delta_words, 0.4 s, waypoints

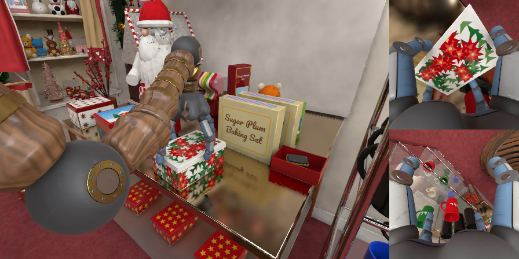R 473 59 -24, 0 100 0, -76 0 65, 195, tips 0 -110 179, 109 0 179, 0 109 179, -109 0 179. L -25 324 573, -1 100 -1, -73 -1 -69, 195, tips 0 113 178, 77 -1 179, -1 -110 178, -78 -1 178. Camera 412, -1 42 91, 100 2 0

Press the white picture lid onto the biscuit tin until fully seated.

R right 0 L down 1 tipaway 1t500510495i519500498m500486493r486500499
